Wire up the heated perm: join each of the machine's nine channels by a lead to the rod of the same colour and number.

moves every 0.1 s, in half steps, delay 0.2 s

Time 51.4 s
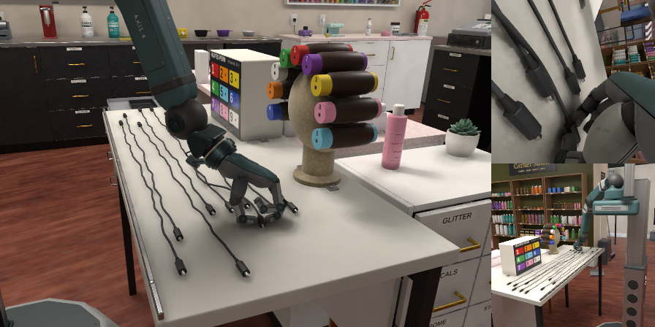C521 R510593412515584449598495522003t517533606i518559608m507544574e437470444

Rt502516491i503484490m500500497
Rt504523485i505479484
R496502498t504522486i505479485m500500497
R496496500t504523486i505478485m500500497
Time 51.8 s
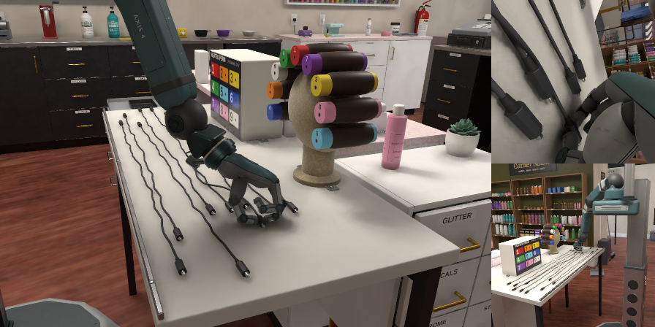C521 R510593411515584449598496522001t517534605i519557607m507544571e437470444

R496484498m500500497
R498474499t504522486i505479485m500500497
R499464497t502517489i504482488m500500497
R500460500t502513492i503486491m500500497
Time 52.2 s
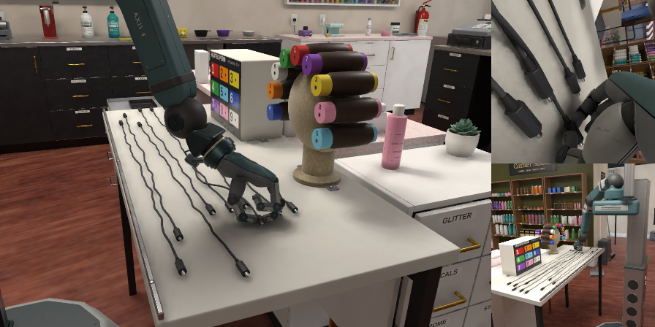C521 R509591411515584448598496522000t518535605i519557607m507544568e438466443

R501466498t501509495i502489494m500500497
R500476500m500500497
R498488499
R500494500
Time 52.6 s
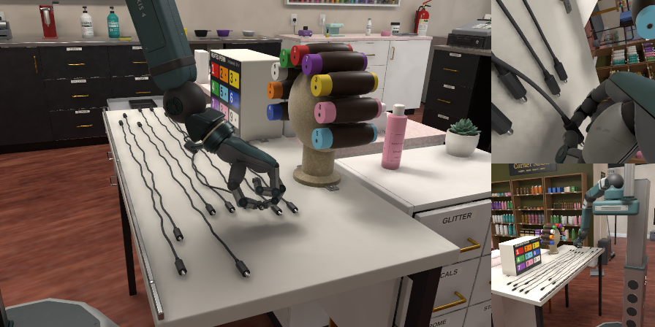C521 R509584411515584448598496522000t518535605i518557608m507544565e440459443

Rm500501499
R500500500
hold
R500498500499500502500
R496482498497496505500
R493460497493492510500
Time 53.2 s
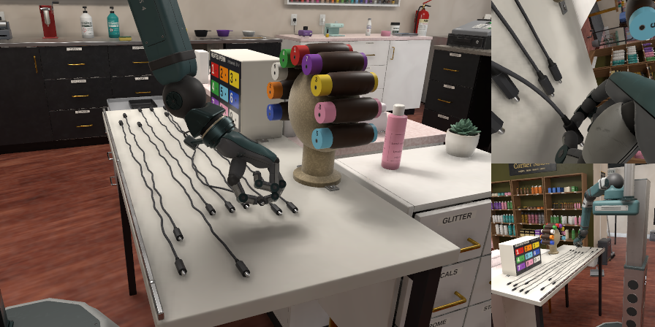C521 R509583411515584448598496522001t518535606i519557608m507545563e440458443

R487432494490486517500
R483414494487482523500
R480404495486478525500t501512494i503487492
R480406500485476526500t501515492i503485490
